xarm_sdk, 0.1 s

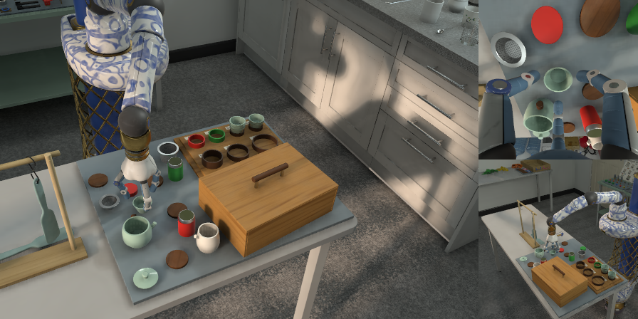R 635 -68 66, 0 0 -100, 50 87 0, 66, tips 0 -41 147, 35 21 147, -36 21 146. Base. Camera 1551 -264 979, -68 36 -64, 43 90 6
arm.set_servo_cartesian([634.9, -67.7, 65.9, 180.0, 0.0, 149.9])
arm.set_gripper_position(395)
arm.move_thumb(0.0, -41.1, 146.7)
arm.move_index(35.2, 20.6, 146.6)
arm.move_middle(-35.6, 20.6, 146.3)
base.move(0.0, 0.0, 0.0)

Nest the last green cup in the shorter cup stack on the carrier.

arm.set_servo_cartesian([635.2, -66.6, 50.6, 180.0, 0.0, 149.9])
arm.move_thumb(0.0, -40.6, 146.7)
arm.move_index(35.4, 20.6, 146.6)
arm.move_middle(-35.9, 20.7, 146.3)
